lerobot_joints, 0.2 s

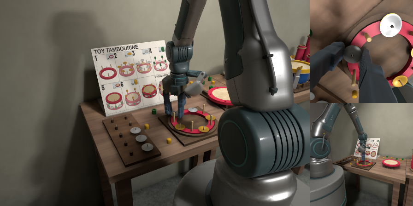R joints 1 27 122 -4 33 -134, 469 -15 36, -3 -3 -100, -69 -72 5, 34. Torso joints 45. Camera -230 273 491, 85 -23 -48, -27 -96 -1
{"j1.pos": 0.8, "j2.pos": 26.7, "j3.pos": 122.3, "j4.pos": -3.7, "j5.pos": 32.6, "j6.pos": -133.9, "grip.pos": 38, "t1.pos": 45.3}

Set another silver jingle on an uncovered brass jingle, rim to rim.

{"j1.pos": 0.7, "j2.pos": 27.0, "j3.pos": 122.3, "j4.pos": -3.7, "j5.pos": 32.5, "j6.pos": -133.8, "grip.pos": 34, "t1.pos": 45.1}
